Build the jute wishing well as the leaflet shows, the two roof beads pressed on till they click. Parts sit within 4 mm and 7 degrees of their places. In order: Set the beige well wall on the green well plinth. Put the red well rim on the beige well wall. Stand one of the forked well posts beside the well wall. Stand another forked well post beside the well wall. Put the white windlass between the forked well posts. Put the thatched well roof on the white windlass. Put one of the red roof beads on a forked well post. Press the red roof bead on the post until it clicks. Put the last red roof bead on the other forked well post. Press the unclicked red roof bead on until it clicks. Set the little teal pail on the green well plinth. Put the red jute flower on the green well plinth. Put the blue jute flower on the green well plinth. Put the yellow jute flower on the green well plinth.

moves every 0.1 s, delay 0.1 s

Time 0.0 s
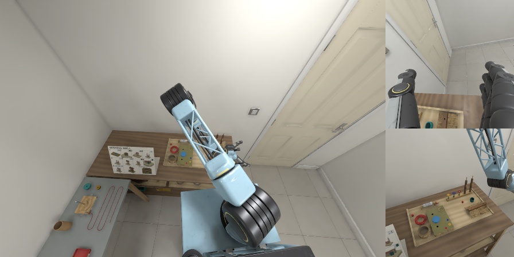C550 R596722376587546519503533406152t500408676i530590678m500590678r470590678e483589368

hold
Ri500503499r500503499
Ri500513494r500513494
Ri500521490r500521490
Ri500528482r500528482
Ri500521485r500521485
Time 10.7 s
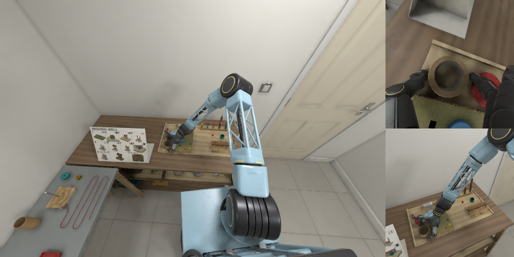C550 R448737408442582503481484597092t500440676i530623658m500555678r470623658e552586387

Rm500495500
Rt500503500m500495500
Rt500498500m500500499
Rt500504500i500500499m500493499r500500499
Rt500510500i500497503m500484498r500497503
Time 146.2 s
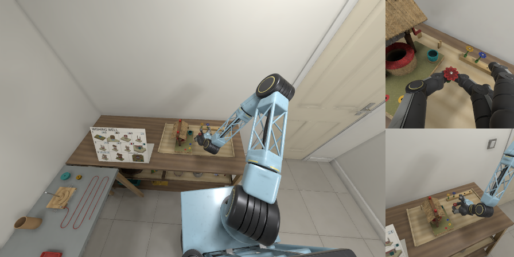C550 R511720415478559578592487536000t500487675i530596676m500510677r470594676e587584379

R454501466
R455502466
R457505465
R462507467
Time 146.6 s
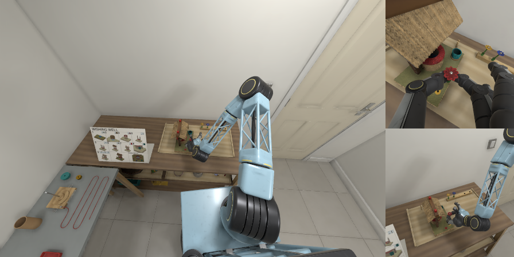C550 R492721401478559578592487536000t500487675i530596676m500510677r470594676e571592386

R473509476
R484509485
R493506493
R497503496
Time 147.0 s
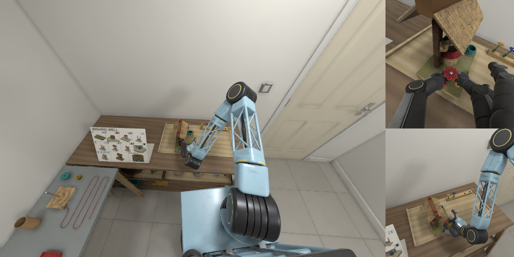C550 R484725393478559578592487536000t500487675i530596676m500510677r470594676e561600389

hold
R500501499
hold
hold
hold
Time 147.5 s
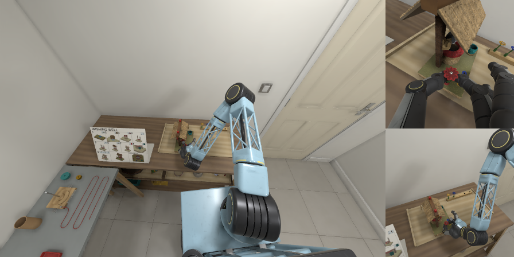C550 R484725393478559578592487536000t500487675i530596676m500510677r470594676e561601390

R500501501
R500503502
R500504503
R500505502
R500506501
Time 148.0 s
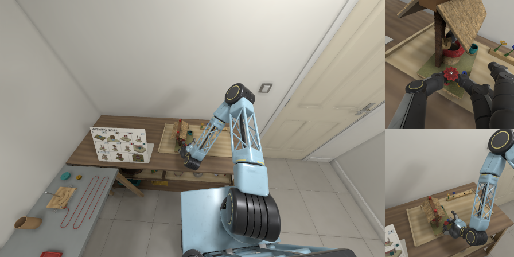C550 R484727394478559578592487536000t500487675i530596676m500510677r470594676e561602390

R500506500
R500505500
R500506500
R500500500
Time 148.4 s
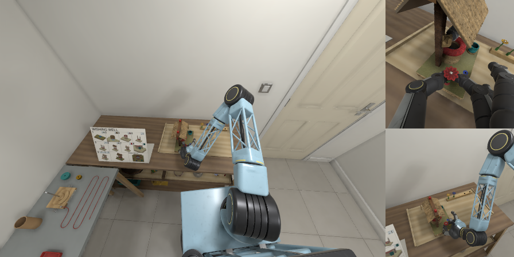C550 R484728394478559578592488536000t500488675i530596676m500510677r470594676e560604391

hold
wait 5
R500501500
R500502500
R500504501
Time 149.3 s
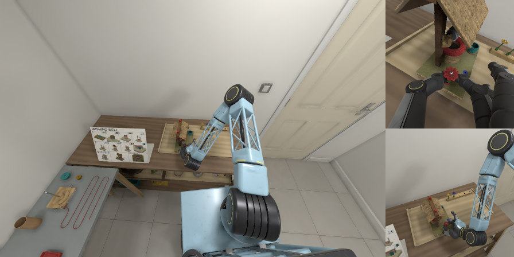C550 R484728394478559578592487536000t500488675i530596676m500510677r470594676e560603390

R500506501
R501508500
R501500500
hold
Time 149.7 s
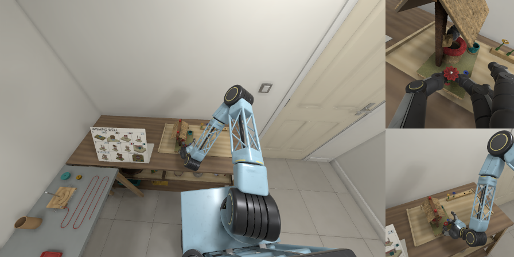C550 R484729394477558578592488536000t500489675i530596676m500510677r470594676e560604391

hold
hold
R500500500
hold
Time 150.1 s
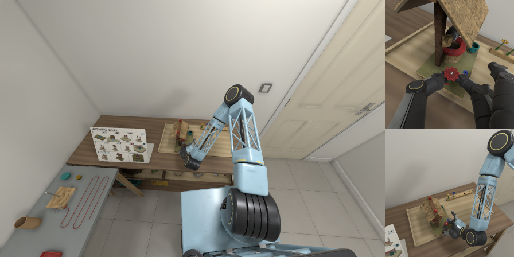C550 R484728394478559578592488536000t500488675i530596676m500510678r470594676e560603390

hold
R499499499
R499498499
R498497499t500506497i500499501m500489495
Rt500503499i500498501m500493497
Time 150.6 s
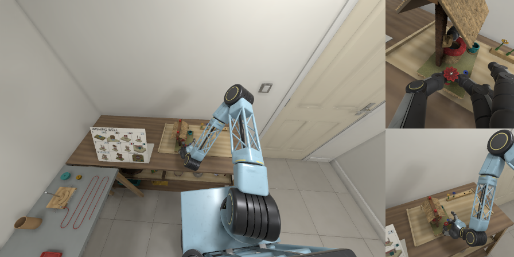C550 R484727394478559578592487536000t500488675i530596676m500510678r470594676e560603390

Rt500502499i500501499m500495498r500502499
Ri500504498r500505498
Ri500506497r500506497
Ri500505497r500505497
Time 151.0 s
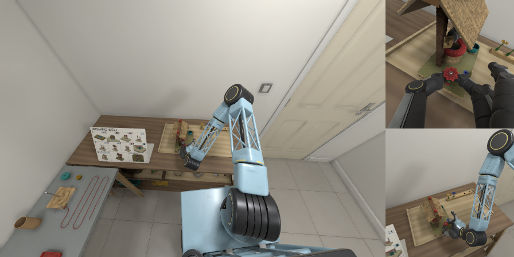C550 R483727394478559578592487536000t500487675i530599674m500510678r470599674e560602390

hold
hold
R500500500499500500500i500502499m500495498r500502499
R500500500497500501500
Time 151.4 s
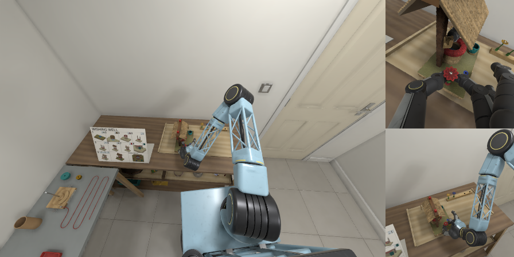C550 R483727394478559577592488536000t500487675i530601673m500510678r470601673e560602390

R501500501497500502500
R501502501498500502500
R500505500
R500506500
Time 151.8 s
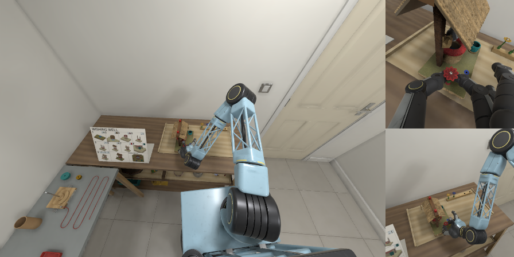C550 R483728394476561576593491536000t500487675i530602672m500510678r470602672e562602390

R500506500
R500506500
R500506500
R500506500
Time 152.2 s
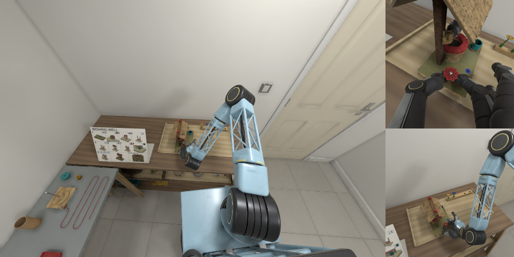C550 R483731394476561576593491536000t500487675i530602672m500510678r470602672e562604390

R501506499
R501506499
hold
R500500500t500504499i500499501m500492497r500499501
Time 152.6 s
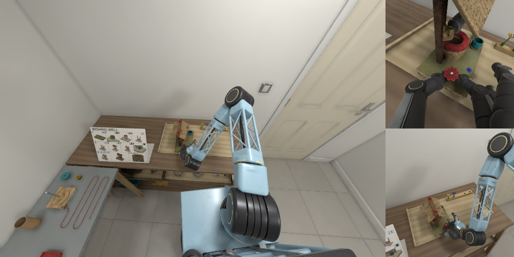C550 R483732394476561576593491536000t500488675i530602672m500511678r470602672e561606391

Rt500504498i500496502r500497502
Rt500505498i500495503r500495503
Ri500495503m500492497r500495503
Ri500496502r500496502
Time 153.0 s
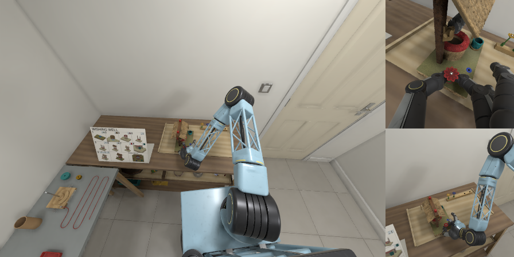C550 R483732394476561576593491536000t500488675i530598675m500510678r470598675e561606391

hold
Rt500504499m500493497
Rt500502500i500501500m500497499
R501502500t500499500m500501500r500501500
R501501500
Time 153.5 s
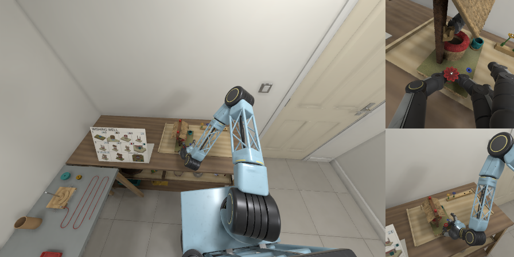C550 R483732394476561576593491536000t500488675i530596676m500511678r470596676e562606391

Rt500499500
R500500500t500498500m500501500
Rt500497500m500502500
Rt500492500i500507496m500507500r500507496
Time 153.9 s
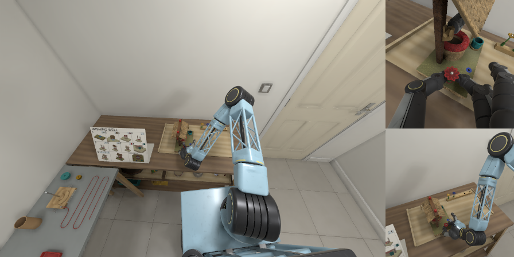C550 R483732394476561576593491536003t500487675i530597676m500512678r470597676e562606391

Rt500487500i500516491m500510500r500515491
Rt500489501i500520487r500517490
Rt500494501i500516489r500516489
Ri500513490r500514489
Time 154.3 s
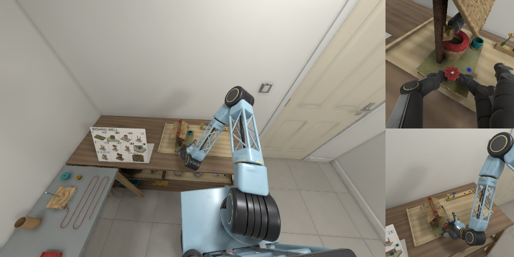C550 R483732394476561576593491536022t500476675i530612667m500521678r470611667e562606391

Ri500509493r500511491
Ri500506495
Ri500503497
hold
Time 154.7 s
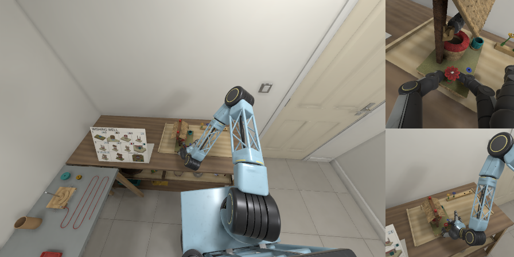C550 R483732394476561576593491536024t500475676i530623658m500523678r470624658e562606391

hold
R503498492i500501499
R508495483
R522494481
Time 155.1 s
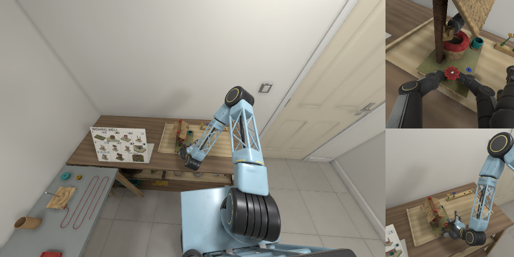C550 R484732392476561575593491536024t500475676i530624657m500523678r470624657e562606390

R537496488
R546498504
R547498522
R543497537501500499500
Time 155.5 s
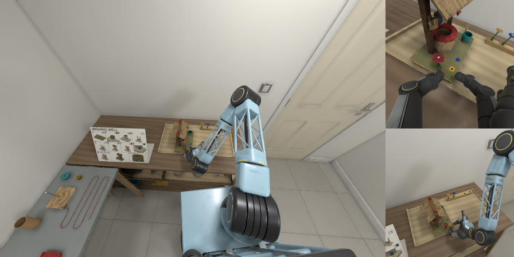C550 R499730390476561576593491536024t500475676i530624657m500523678r470624657e575600387

R538497543
R534497546
R532497548501500499500
R531497549
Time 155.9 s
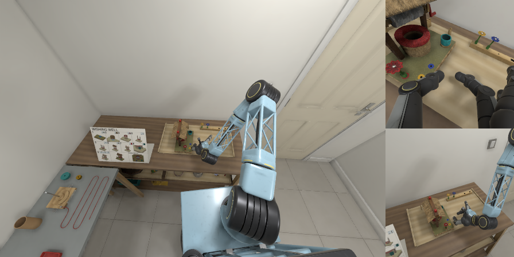C550 R514729408477561576593490536024t500475676i530624657m500523678r470624657e588589381

R529497549501500499500
R530497549
R530498549501500499500
R531500547
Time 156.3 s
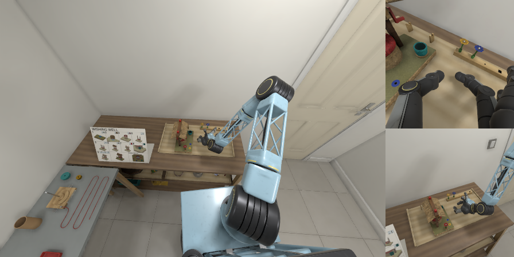C550 R527728428477560577592488536024t500475676i530624657m500523678r470624657e595584376

R530502543
R524502533
R515503522
R507502512501500500500
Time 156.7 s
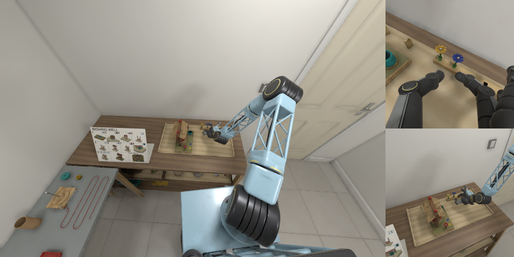C550 R538729445478560577592487537024t500475676i530624657m500523678r470624657e600584374

R503502506
hold
R500500501
hold
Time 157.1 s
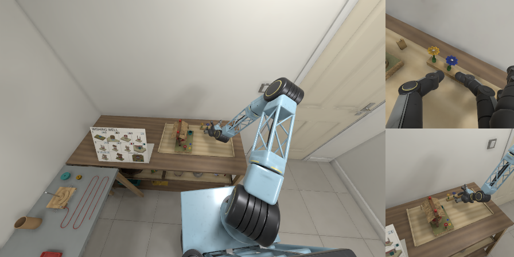C550 R539730447478559578592487537024t500475676i530624657m500523678r470624657e600585374

hold
hold
R497503510t500503500m500497500
R494506520t500505500m500495500
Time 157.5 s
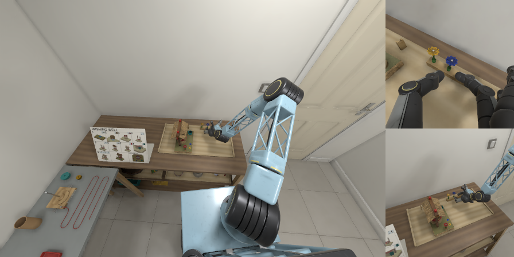C550 R538730448478559578592487536024t500475676i530624657m500522678r470624657e600586375

R493508524t500505500m500495500
R494506520t500505500m500495500
R497503511t500505500m500495500
Rt500505500m500495500
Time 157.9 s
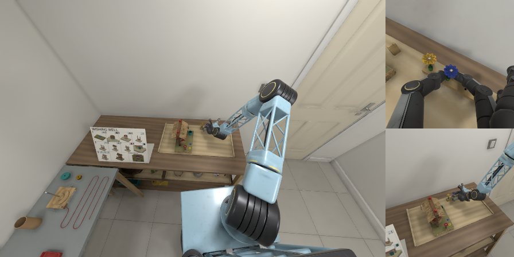C550 R536733456478559578592487536011t500482676i530624657m500516678r470624657e597589377

R500500500t500505500m500495500
Rt500505500m500495500
Rt500505500m500495500
Rt500505500m500495500
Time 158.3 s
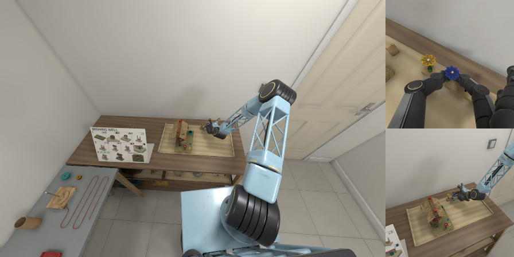C550 R536732457478559578592487536003t500486676i530624657m500512679r470624657e597589377

Rt500502499i500500501m500496498
Rt500504498i500497503m500492496r500496503
Rt500507496i500493506m500487493r500493506
Rt500508496i500493506r500492506
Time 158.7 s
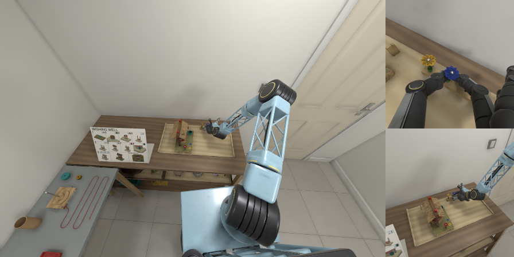C550 R536732456478559578592487536000t500487676i530622659m500510678r470621660e597589377

Rt500509496i500492506m500487495r500492506
Ri500492506r500492506
R500498500i500492506m500487495r500492505
R500490500t500509496i500492505m500487494r500492505
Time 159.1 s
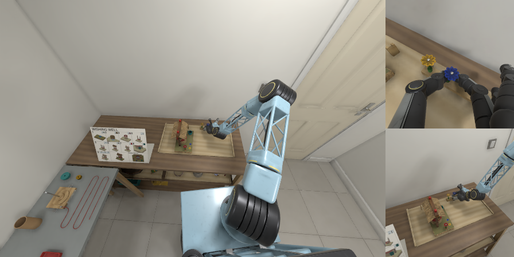C550 R536732456478559578592487536000t500487675i530613666m500509678r470612667e597589377

R499482498i500492505r500492505
R494479489500497500500i500492505r500492505
R487483478500493500500i500492505r500492505
R480487468500489500500i500492505m500487494r500491504
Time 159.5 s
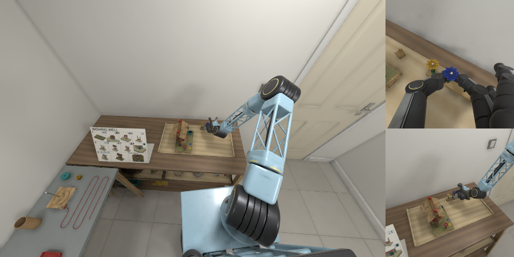C550 R532724450473559576590487542000t500487675i530602673m500509678r470601673e597582374

R474491461500486500500
R470493458500483500500i500496502r500495502
R468496459500481500500
R468498462500481500500
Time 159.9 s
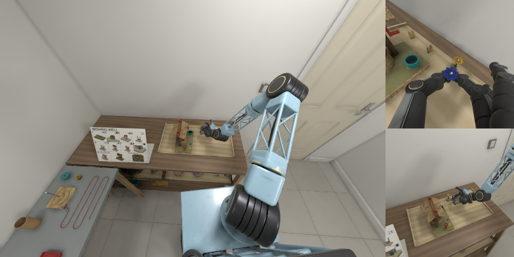C550 R522722435459559569579486559000t500487675i530597676m500509678r470595676e601579371

R466500464499480501500
R463501465499480501500i500499500
R463503465499481501500
R464505465500483500500
